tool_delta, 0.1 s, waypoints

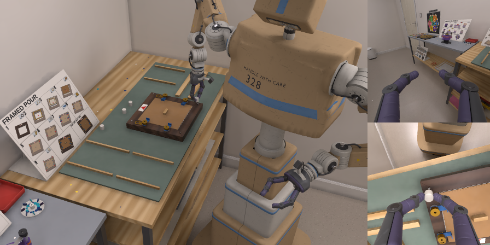R 70 1058 1582, 0 100 0, -59 0 -81, 14, tips 0 -16 145, 0 16 146. L 290 967 850, -84 27 -47, -49 0 87, 42, tips 0 30 146, 0 -29 147. Base. Camera 1937, 0 61 79, 100 -1 0

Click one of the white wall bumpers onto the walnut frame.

R501500501500500502486t500508497i500488495 L500500500499501500501t500500500i500499500 B500500500
